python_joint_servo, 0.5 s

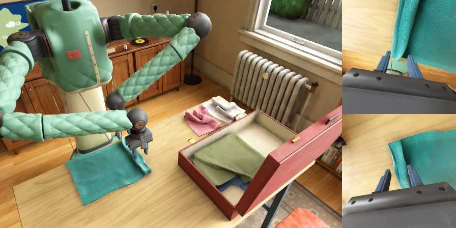R joints 86 26 -100 103 -96 80 -102, 703 19 81, 0 0 -100, 0 -100 0, 44. L joints 106 24 -123 124 88 -64 96, 544 12 80, 0 7 -100, 0 -100 -7, 44. Torso joints 647. Base. Camera 1415 -301 939, -64 44 -63, 56 83 1
right.servo_j([1.503, 0.462, -1.741, 1.802, -1.676, 1.395, -1.786])
right.gripper.move(0.044)
left.servo_j([1.842, 0.413, -2.149, 2.163, 1.538, -1.115, 1.677])
left.gripper.move(0.044)
torso.move(0.647)
base.move(0.000, 0.000, 0.000)

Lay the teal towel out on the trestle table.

left.servo_j([1.833, 0.463, -2.145, 2.177, 1.515, -1.072, 1.654])
